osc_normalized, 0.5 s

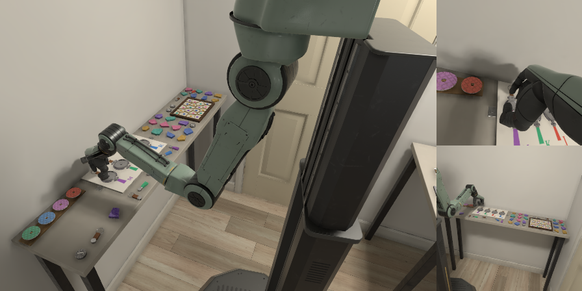R 655 -160 44, 7 7 -100, 82 -57 2, 14, tips 22 33 128, 23 80 131, 8 52 90, -14 49 79. Base. Camera 79 523 787, 13 -79 -60, -98 -18 3

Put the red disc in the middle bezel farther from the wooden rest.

[0.269, 0.450, -0.022, 0.274, -0.264, -0.601, 0.42, -0.007, -0.053, 0.031, -0.013, 0.056, 0.032, 0.000, 0.000, 0.000, 0.000, 0.000, 0.000, 0.000, 0.000, 0.000]
